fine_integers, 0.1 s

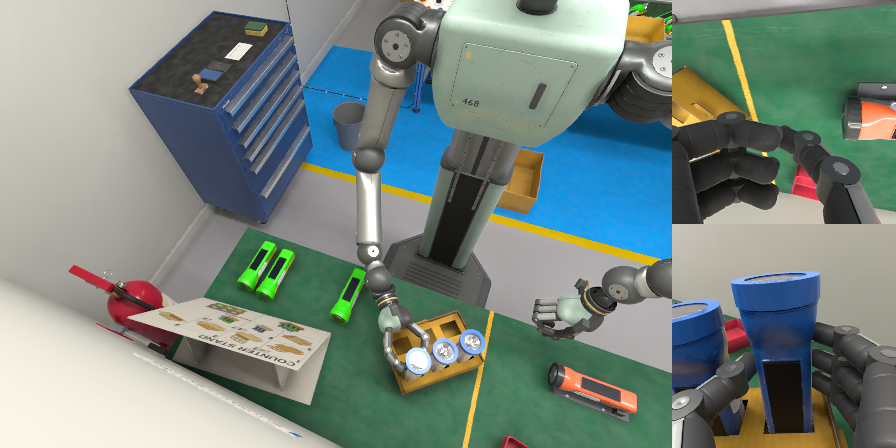R 587 28 928, 70 71 -4, 71 -70 -1, 39, tips 0 -29 145, 23 29 147, 0 28 147, -23 28 147. L 381 303 945, 25 -21 -94, 12 98 -19, 0, tips 0 1 145, 23 -11 109, 0 -11 108, -23 -10 108. Base. Camera 808 4 1872, -45 -30 -84, -45 89 -8
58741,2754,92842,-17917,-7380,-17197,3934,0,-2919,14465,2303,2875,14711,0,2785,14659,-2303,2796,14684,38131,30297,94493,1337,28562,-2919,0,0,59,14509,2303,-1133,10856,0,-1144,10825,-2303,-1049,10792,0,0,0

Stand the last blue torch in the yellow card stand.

58784,2781,91548,-17940,-7388,-17190,2438,0,-784,13792,2303,1448,14391,0,1451,14351,-2303,1450,14369,38118,30285,94500,1337,28563,-2920,25,0,12,14553,2303,-1139,10808,0,-1144,10824,-2303,-1064,10808,-4,0,1
